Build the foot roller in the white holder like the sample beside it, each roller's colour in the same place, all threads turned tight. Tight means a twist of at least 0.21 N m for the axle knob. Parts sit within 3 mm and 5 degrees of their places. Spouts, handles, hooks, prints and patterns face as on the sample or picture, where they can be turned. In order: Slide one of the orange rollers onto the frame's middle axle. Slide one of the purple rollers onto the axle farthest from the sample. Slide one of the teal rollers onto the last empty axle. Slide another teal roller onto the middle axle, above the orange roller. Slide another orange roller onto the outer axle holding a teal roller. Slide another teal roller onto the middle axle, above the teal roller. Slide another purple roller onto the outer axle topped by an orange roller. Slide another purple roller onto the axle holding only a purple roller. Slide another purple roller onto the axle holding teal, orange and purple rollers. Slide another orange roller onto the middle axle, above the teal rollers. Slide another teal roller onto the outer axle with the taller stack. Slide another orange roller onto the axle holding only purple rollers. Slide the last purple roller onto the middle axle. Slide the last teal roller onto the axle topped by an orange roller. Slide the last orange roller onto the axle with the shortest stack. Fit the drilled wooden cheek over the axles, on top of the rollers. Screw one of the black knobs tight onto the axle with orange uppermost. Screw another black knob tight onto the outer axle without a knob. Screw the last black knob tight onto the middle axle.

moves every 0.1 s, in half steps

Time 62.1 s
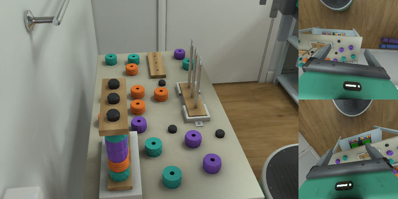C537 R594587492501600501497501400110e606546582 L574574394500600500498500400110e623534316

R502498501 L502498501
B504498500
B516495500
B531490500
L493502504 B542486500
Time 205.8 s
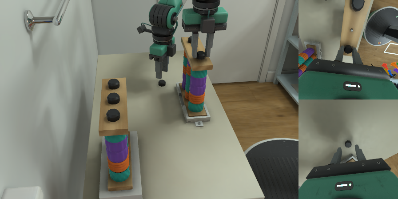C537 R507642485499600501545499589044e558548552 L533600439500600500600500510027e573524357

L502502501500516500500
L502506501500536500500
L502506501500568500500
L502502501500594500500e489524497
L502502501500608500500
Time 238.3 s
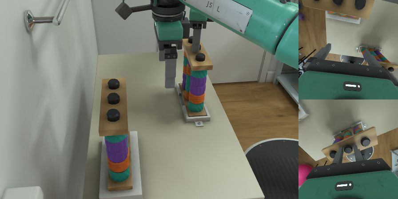C537 R531601455500600501517500599034e564526539 L507588396500600499491501600110e576551337

R502498501500386500500
R502500501500386500500
R500498502498386500500
R500498502498386500500e489530507
R503500503500386502500
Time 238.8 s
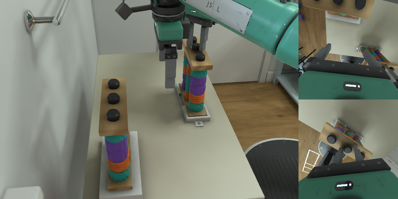C537 R531601456500600500418500557034e560534542 L507588396500600499491501600110e576551337

R502498501500386502500
R502498501500386500500
R500498502500386500500
R501500504500384500500e492526502
R503498503500386500500
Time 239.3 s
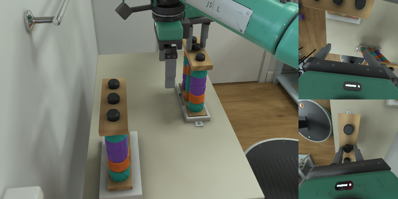C537 R531601455500600501408500460034e558541543 L507588396500600499491501600110e576551337

R502498501500386500500
R502498501500386500500
R502500501500386500500
R500498502500386500500e496516499
R502498501500384500500
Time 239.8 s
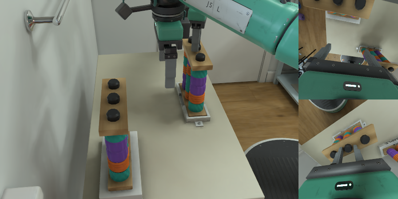C537 R531601455500600501476501403034e556547544 L507588396500600499491501600110e576551337

R502498501500384502500
R502500501500386502500
R503498503500386500500
R503498503500390500500
R500498502500420500500
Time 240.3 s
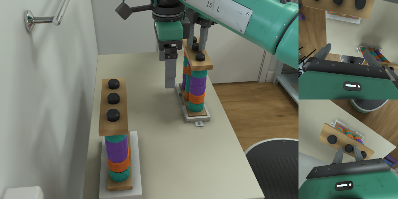C537 R531601455500600501577501437034e555552544 L507588396500600499491501600110e576551337

R502498501500460500465
R502498501500526500500e501492498
R502498501500582500500
R500498502500612500500
R500498502500618500500
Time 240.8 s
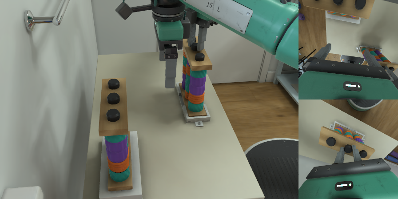C537 R531601455500600501555501416026e556550544 L507588396500600499491501600110e576551337

R500498502498616500500
R502498501498616500500e504482501
R502498501498618500500
R502498501498616500500
R500498502498616500500
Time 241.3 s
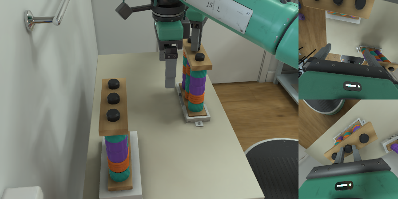C537 R531601455500600502455501410026e557545543 L507588396500600499491501600110e576551337

R500498502498618500500e506478499
R500498502498618500500
R502498501498616500500
R502498501499616502500
R500498502499616502500
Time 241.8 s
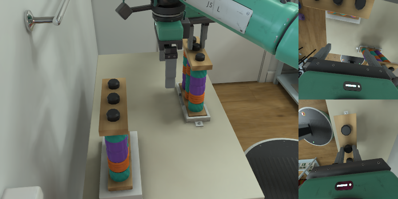C537 R531601455500600501400500494026e558539543 L507588396500600499491501600110e576551337

R500498502500616502500e509472494
R500498502500616500500
R500498502500616502500
R502498501500618502500e512470489
R502498501500618500500
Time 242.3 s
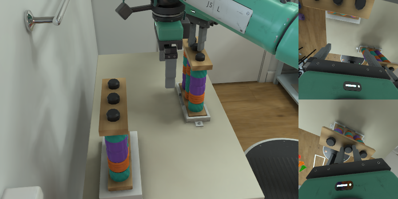C537 R531601455500600501445499583026e561532541 L507588396500600499491501600110e576551337

R502498501500616500500
R502498501500616500500
R502498501500616500500e514464482
R502498501500618500500
R502498500500616500500
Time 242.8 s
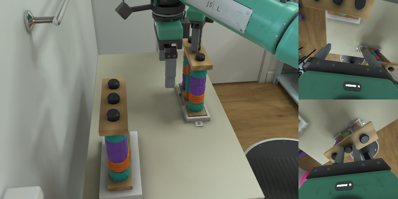C537 R531601456500600501534500594026e565523538 L507588396500600499491501600110e576551337

R502498500500616500500
R502498500500616500500
R502498500500616500500
R502498500500608500500
R502498500500570500500
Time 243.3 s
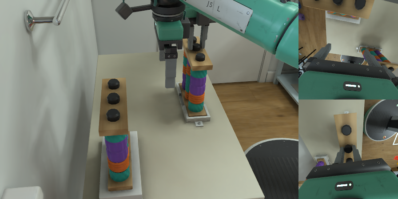C537 R531601456500600501598500518026e570514533 L507588396500600499491501600110e576551337

R502498500500528500500
hold
hold
R502498500500454500510
R502498500500410500508
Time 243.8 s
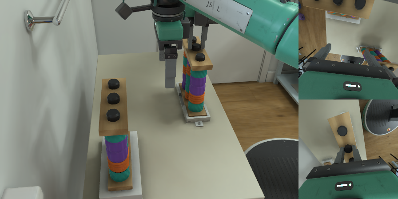C537 R531601455499600501600501507030e570513532 L507588396500600499491501600110e576551337

R502498501500388500500e476540520
R503498503500386500500
R503498503500388500500
R502498501500388500500
R500498502498388500500
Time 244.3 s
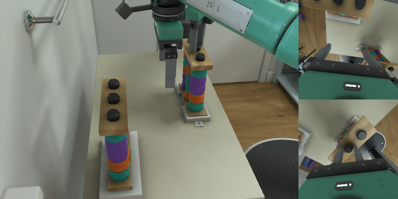C537 R531601455499600501548499588034e565523538 L507588396500600499491501600110e576551337

R500498502498388500500e482536513
R503500503500388500500
R503500503500388500500
R502498501500388500500
R500498502500388500500
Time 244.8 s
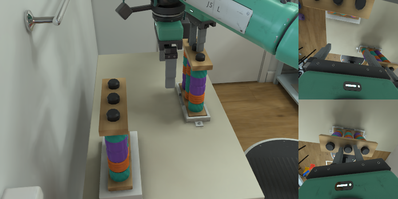C537 R531601455500600501451499587034e561532541 L507588396500600499491501600110e576551337

R502498501500388500500e489528505
R502500501500390500500
R502498501500388500500
R501500504500388500500
R503498503498388500500
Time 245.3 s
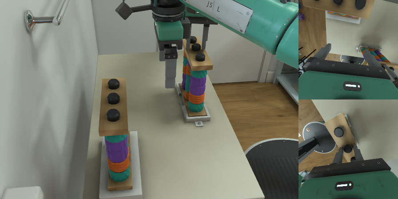C537 R531601455500600501400500506034e559539543 L507588396500600499491501600110e576551337

R502498501498388500500e495520503
R502498501500388500500
R500498502500388502500
R502498501500388502500
R503498503500388500500
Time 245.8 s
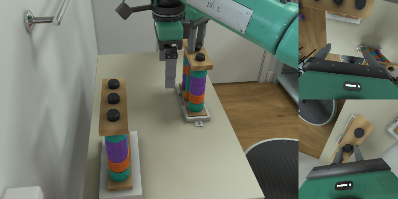C537 R531601455499600501433500425034e557545544 L507588396500600499491501600110e576551337

R503498503500388500500
R500500502500388500500
R500500502500388500500e495518497
R502498501500388500500
R502498501500388502500
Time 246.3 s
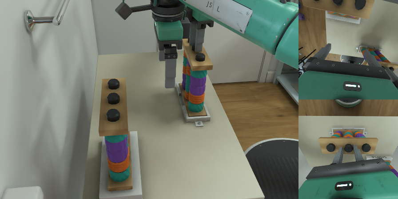C537 R531601455500600501527501404034e556550544 L507588396500600499491501600110e576551337

R502498501500394502500
R502498501500420500500
R503500503500460500465
R502498501500526500500
R502496501500582500500e503482497
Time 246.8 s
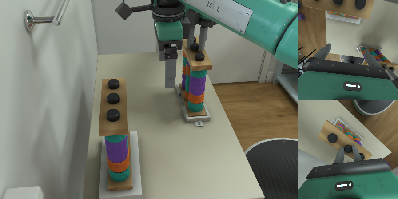C537 R531602455500600501575501434027e555552544 L507588396500600499491501600110e576551337

R500498502500610500500
R502498501500616500500
R500498502500618500500
R500498502500618500500
R502498501498616500500
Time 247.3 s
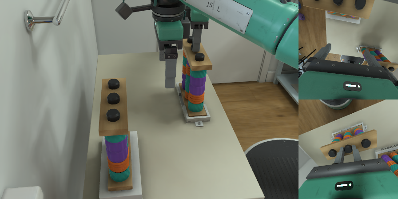C537 R531602455500600501484501401027e556547543 L507588396500600499491501600110e576551337

R502498501498616500500e504482501
R502498501498618500500
R500498502498616500500
R500498502498616500500e508476498
R500498502498616500500
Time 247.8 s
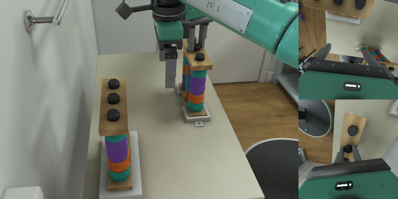C537 R531602455500600501407501464027e558542543 L507588396500600499491501600110e576551337

R500498502500616502500
R502498501500616502500
R502498501500616500500
R502498501500618500500
R502498501500616500500e510468491
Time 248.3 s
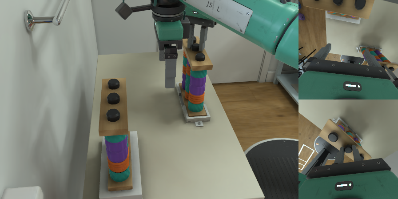C537 R531602455500600501422500562027e560535542 L507588396500600499491501600110e576551337

R502498501500616500500
R502498501500616500500
R502498501500616500500
R502498501500616500500
R502498501500618500500
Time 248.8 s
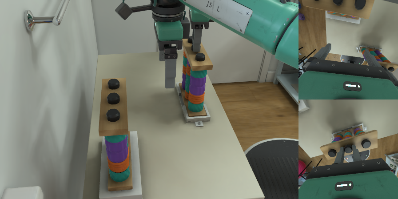C537 R531601456500600501514499599027e563527540 L507588396500600499491501600110e576551337

R502498501500616500500e516466480
R502498500500616500500
R504498499500616500500
R504498499500616500500
R502498501502616500500
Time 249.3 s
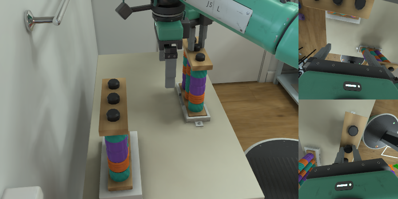C537 R531601456500600500593500538027e568517535 L507588396500600499491501600110e576551337

R502498501502608500500
R502498501500570500500
R502498501500528500500
hold
hold
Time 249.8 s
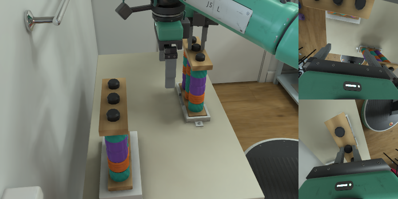C537 R531601456499600501599501486027e571512532 L507588396500600499491501600110e576551337

R502498500500454500510
R502498500500408500508
R502498501500386500500
R501498504500386500500
R503498503500386500500
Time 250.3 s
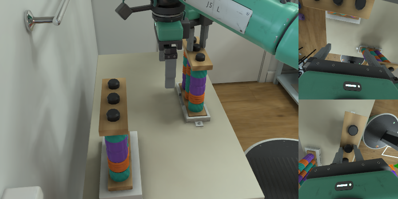C537 R531601455499600501584500555035e567519536 L507588396500600499491501600110e576551337

R502498501500386500500e481538515
R502498501500386500500
R500498502500386500500
R501498504500386500500
R501498504500386500500
